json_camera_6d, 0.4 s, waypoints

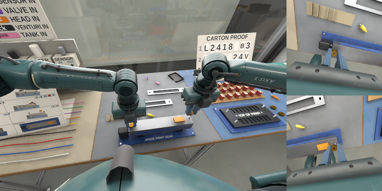R 197 66 461, -1 71 71, 99 -10 11, 19. L -49 114 454, -1 71 70, 99 -9 11, 18. Base. Head -8 45. Camera 1299, 0 -71 -71
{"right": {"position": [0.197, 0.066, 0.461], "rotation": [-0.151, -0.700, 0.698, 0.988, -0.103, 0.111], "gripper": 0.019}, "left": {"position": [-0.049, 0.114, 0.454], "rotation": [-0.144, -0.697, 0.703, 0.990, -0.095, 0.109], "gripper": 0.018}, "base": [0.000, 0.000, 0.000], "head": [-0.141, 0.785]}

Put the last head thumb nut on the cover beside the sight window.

{"right": {"position": [0.202, 0.079, 0.470], "rotation": [-0.152, -0.695, 0.702, 0.988, -0.105, 0.110], "gripper": 0.011}, "left": {"position": [-0.048, 0.116, 0.456], "rotation": [-0.145, -0.696, 0.703, 0.989, -0.096, 0.109], "gripper": 0.010}, "base": [0.000, 0.000, 0.000], "head": [-0.140, 0.785]}
